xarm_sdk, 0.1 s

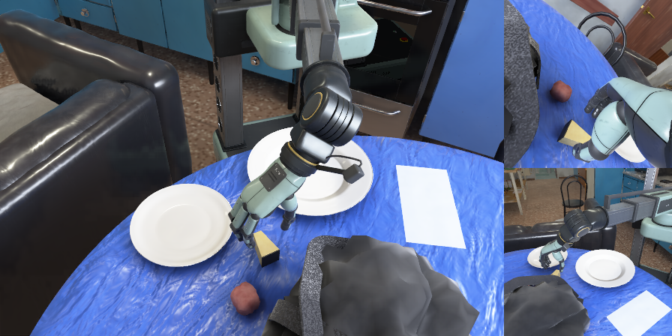R 708 -322 72, 0 0 -100, 18 -98 0, 54, tips 15 12 124, 21 81 125, 4 81 125, -12 82 122. Camera 1120 -474 677, -67 20 -71, 29 96 0
arm.set_servo_cartesian([708.1, -322.5, 72.1, -180.0, 0.1, 10.3])
arm.set_gripper_position(478)
arm.move_thumb(15.2, 12.5, 124.1)
arm.move_index(21.0, 81.5, 125.4)
arm.move_middle(4.0, 81.3, 125.3)
arm.move_ring(-12.5, 82.1, 121.7)

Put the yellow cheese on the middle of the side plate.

arm.set_servo_cartesian([707.7, -323.0, 67.9, -180.0, 0.1, 10.4])
arm.set_gripper_position(480)
arm.move_thumb(15.1, 12.5, 124.3)
arm.move_index(21.0, 81.1, 125.5)
arm.move_middle(4.0, 81.5, 125.3)
arm.move_ring(-12.5, 81.9, 121.7)
